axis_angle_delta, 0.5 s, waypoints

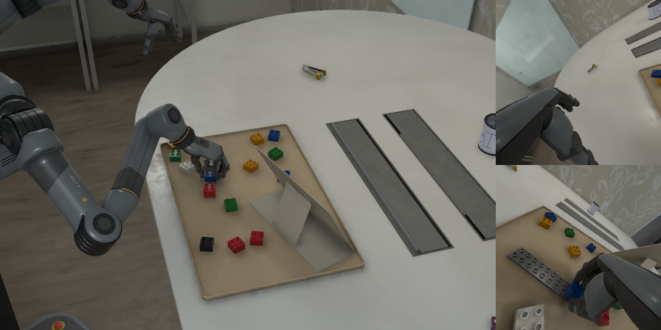R 461 -415 1091, 1 -1 -100, 70 -71 1, 25, tips 17 27 123, 26 69 124, 6 69 124, -14 43 56. L 600 -82 1312, 0 0 -100, -100 0 0, 96, tips 17 13 122, 29 -106 123, 6 -107 125, -18 -107 121. Camera -498 -1458 2225, 57 54 -62, 68 -73 0

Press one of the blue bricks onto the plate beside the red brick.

right position: -0.1 0.0 0.3; rotation: 0.44 0.89 0.15 0.6; gripper: 3.1; thumb: 0.0 -0.3 0.0; index: 0.0 0.3 0.0; middle: 0.0 0.3 0.0; ring: 0.0 0.0 0.0
left position: 0.1 -0.1 0.0; rotation: 0.51 0.39 -0.76 0.1
